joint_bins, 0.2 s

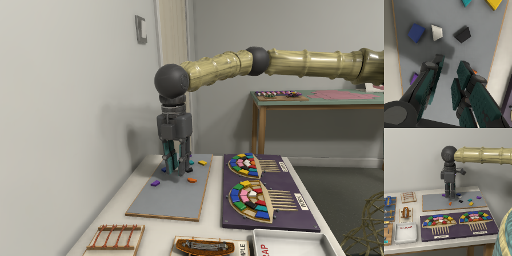R joints 96 7 83 72 98 86 168, 829 169 53, 0 0 -100, -97 24 0, 23. Torso joints 520. Camera 689 742 338, 16 -94 -29, -99 -15 -4

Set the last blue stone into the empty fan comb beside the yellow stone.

126 129 129 121 128 128 135 53 129
